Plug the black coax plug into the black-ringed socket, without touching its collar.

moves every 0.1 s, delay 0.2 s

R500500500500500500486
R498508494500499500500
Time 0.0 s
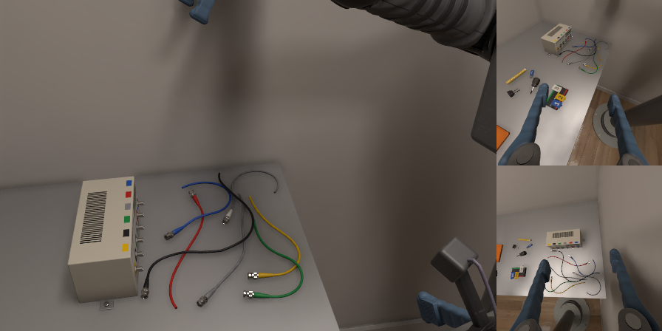C534 R473574485446582478474508596124e535540423 L533615342463562569589505544124e635602282

R495520484500496501473
R492535472500494501500
R489546464500492502467
R488553460501491502500
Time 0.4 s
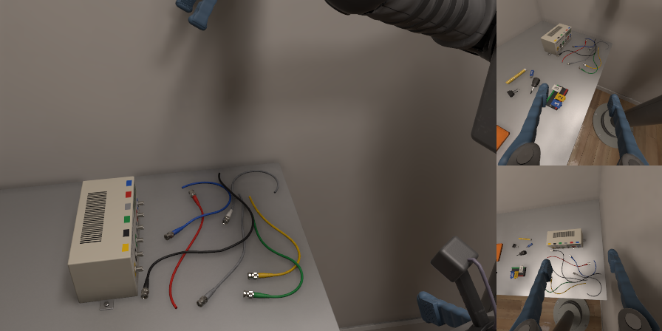C534 R472577483447581477471508595106e535541422 L533615342463562569589505544124e635602282

R487556458501490502486
R487556459501490503500
R488556460500490503500e506560481
R488556461500490503487e505582488
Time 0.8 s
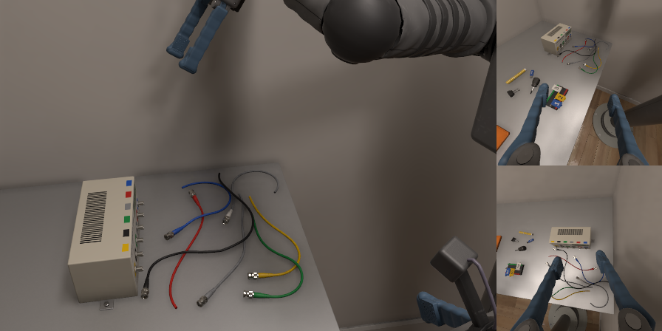C534 R468594470447581473462506592070e536555414 L533615342463562569589505544124e635602282

R488557461500490502500e506600496
R490549467500491502500e508596503
R494531478e506574510
Re502552514
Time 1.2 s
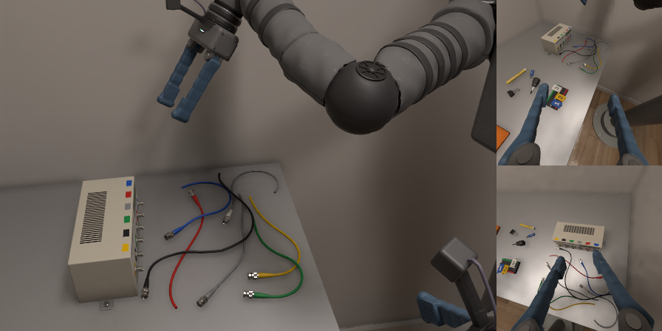C534 R464613457449579468452504587057e538579409 L533615342463562569589505544124e635602282

R499503497e498539516
R498506496499499501486e500539518
R495523485499496501500e508551518
R492542474500493502473e518560518
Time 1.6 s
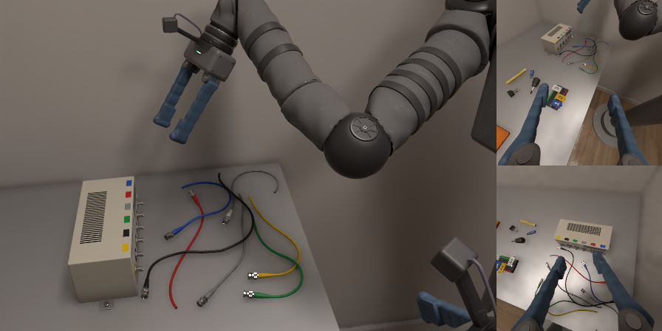C534 R463618453449579466448504586057e539601412 L533615342463562569589505544124e635602282

R489555466500490502500e526562517
R488560465500490503500e529560520
R488562466500490503500e528556523
R488564468500490503500e528551525
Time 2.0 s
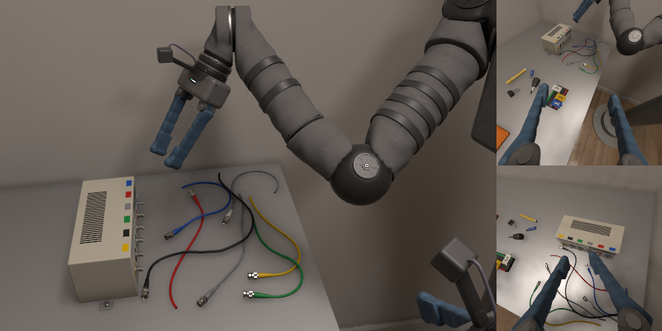C534 R460631445451579463442502581031e544618418 L533615342463562569589505544124e635602282

R489565470499490503500e526545525
R490563475499492503500e523536522
R492554482e519525515
R494541488499498502500e514516509
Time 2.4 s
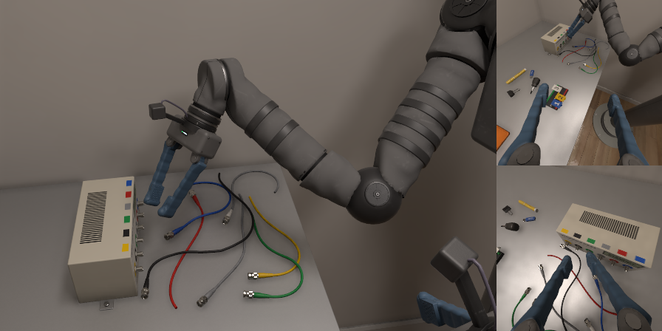C534 R456652434454578457433501574030e552635426 L533615342463562569589505544124e635602282

R496524494
hold
hold
hold
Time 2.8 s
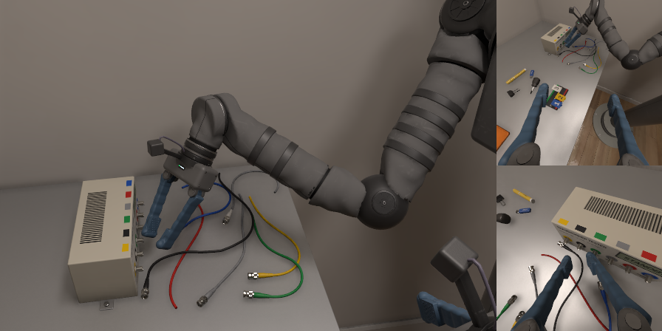C534 R455665430454577455430500572030e558642430 L533615342463562569589505544124e635602282

hold
R498507500500502500488e503504504
R497515499500503500500e506508507
R496523499500505500500e510512509
R496527499500505500500e512512509
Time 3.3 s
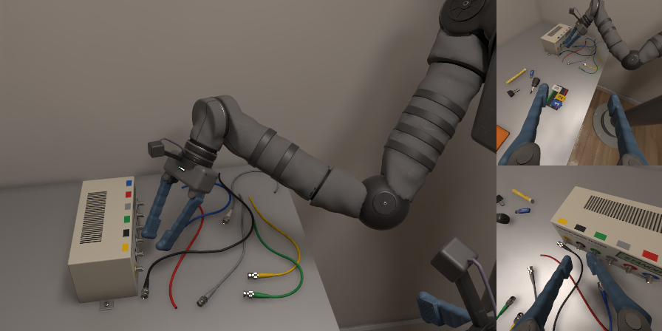C534 R454666430454577455431500572030e558642430 L533615342463562569589505544124e635602282

R498525499500504500500e511512509
R498519499e508509508
R500512500e506506506
Re503503503
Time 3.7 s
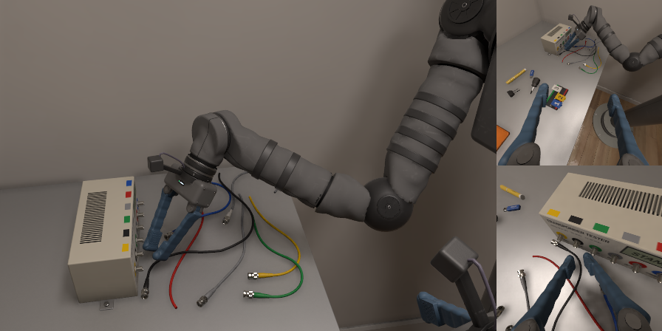C534 R453674430452577458435500576018e561646433 L533615342463562569589505544124e635602282

R500502500
R500501500500500500482
hold
hold
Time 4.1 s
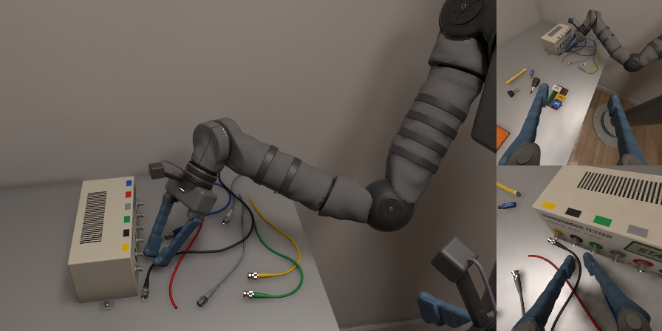C534 R453676430451577458435500576018e562648435 L533615342463562569589505544124e635602282

hold
hold
hold
hold
Re502507511
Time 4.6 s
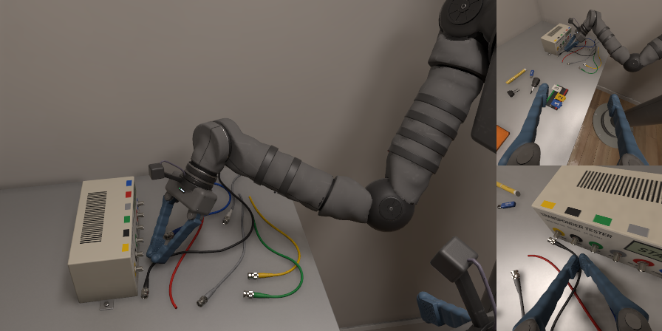C534 R453677430451577458435500576001e563648435 L533615342463562569589505544124e635602282

Re503513523
Re503517534
Re502517537
R503500504e503515534
R507499508e506513528
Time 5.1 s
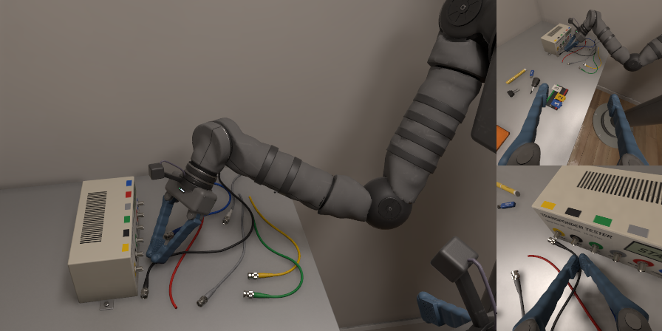C534 R453677430451577459435500576001e563651441 L533615342463562569589505544124e635602282

R511498514499504500500e512511517
R513498518500509500500
R515499521500513500500
R516500522500516500500
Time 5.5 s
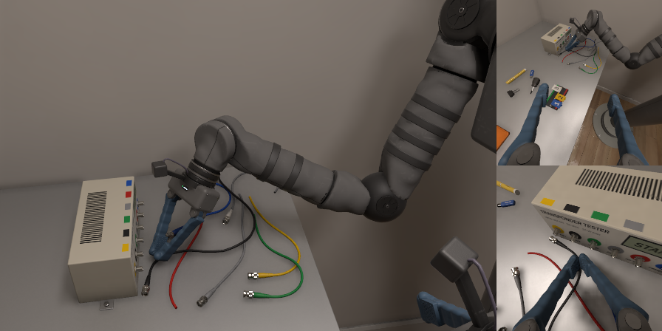C534 R455676432451577459436500577001e565655450 L533615342463562569589505544124e635602282

R516500523500518500500
R516501522500518500500e525506490
R513500519500516500500e521506497
R511501516500513500500e517506503
